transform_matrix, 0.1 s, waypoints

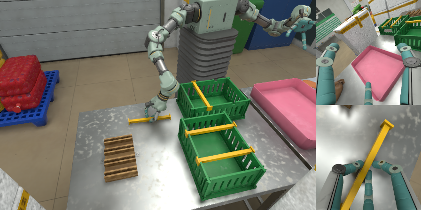R 483 -628 20, -9 -43 -90, -98 21 0, 21, tips 0 -22 147, 17 10 146, -12 8 147. L 521 283 357, 73 -62 -29, -64 -77 2, 142, tips 0 82 147, 71 -41 147, -71 -41 147. Base. Camera 1189 -857 776, -70 27 -67, 37 93 -1
right matrix: -0.186 -0.979 -0.089 0.483 -0.879 0.206 -0.429 -0.628 0.438 -0.002 -0.899 0.020; gripper: 0.021; thumb: 0.000 -0.022 0.147; index: 0.017 0.010 0.146; middle: -0.012 0.008 0.147
left matrix: 0.232 -0.641 0.731 0.521 -0.171 -0.767 -0.618 0.283 0.958 0.019 -0.288 0.357; gripper: 0.142; thumb: 0.000 0.082 0.147; index: 0.071 -0.041 0.147; middle: -0.071 -0.041 0.147
base: 0.000 0.000 0.000

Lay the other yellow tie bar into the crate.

right matrix: -0.186 -0.979 -0.088 0.483 -0.879 0.206 -0.429 -0.628 0.438 -0.002 -0.899 0.032; gripper: 0.000; thumb: 0.000 -0.004 0.139; index: -0.001 -0.001 0.136; middle: 0.004 -0.002 0.135
left matrix: 0.232 -0.641 0.732 0.521 -0.171 -0.767 -0.618 0.284 0.958 0.018 -0.287 0.358
